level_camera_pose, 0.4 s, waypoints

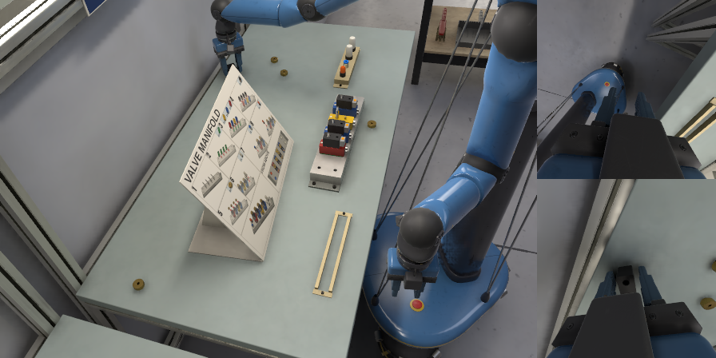R -210 936 1402, 0 100 0, 93 0 38, 43. L 217 933 513, 0 100 0, -99 0 13, 36. Base. Camera 953, -6 73 68, 100 9 0
R447734601500600500593500538043 L554733378500600500401500513036 B500500500

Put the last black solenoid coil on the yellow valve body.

R447734601500600500593500537000
